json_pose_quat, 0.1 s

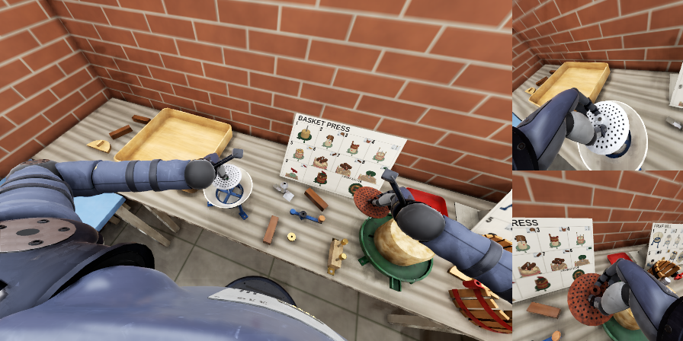R 488 -256 998, 29 30 -91, 72 -70 0, 6, tips 16 32 124, 15 63 125, 7 45 63, -10 43 56, -22 41 51. L 451 239 981, 19 -22 -96, -75 -66 0, 8, tips 16 -32 124, 15 -63 125, 7 -45 63, -10 -43 56, -22 -42 51. Base. Head 17 55. Camera 119 21 1544, 55 17 -82, 29 -96 0
{"right": {"position": [0.488, -0.256, 0.998], "rotation": [0.084, -0.899, -0.381, -0.198], "gripper": 0.006, "thumb": [0.016, 0.032, 0.124], "index": [0.015, 0.063, 0.125], "middle": [0.007, 0.045, 0.063], "ring": [-0.010, 0.043, 0.056], "little": [-0.022, 0.041, 0.051]}, "left": {"position": [0.451, 0.239, 0.981], "rotation": [0.062, 0.901, -0.408, 0.135], "gripper": 0.008, "thumb": [0.016, -0.032, 0.124], "index": [0.015, -0.063, 0.125], "middle": [0.007, -0.045, 0.063], "ring": [-0.010, -0.043, 0.056], "little": [-0.022, -0.042, 0.051]}, "base": [0.000, 0.000, 0.000], "head": [0.297, 0.959]}

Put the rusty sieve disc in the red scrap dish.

{"right": {"position": [0.488, -0.256, 0.999], "rotation": [0.083, -0.899, -0.382, -0.197], "gripper": 0.000, "thumb": [0.017, 0.044, 0.121], "index": [0.016, 0.053, 0.123], "middle": [0.006, 0.044, 0.063], "little": [-0.021, 0.041, 0.051]}, "left": {"position": [0.450, 0.238, 0.976], "rotation": [0.050, 0.901, -0.410, 0.136], "gripper": 0.000, "thumb": [0.018, -0.042, 0.121], "index": [0.017, -0.052, 0.122], "ring": [-0.010, -0.042, 0.056], "little": [-0.021, -0.041, 0.052]}}
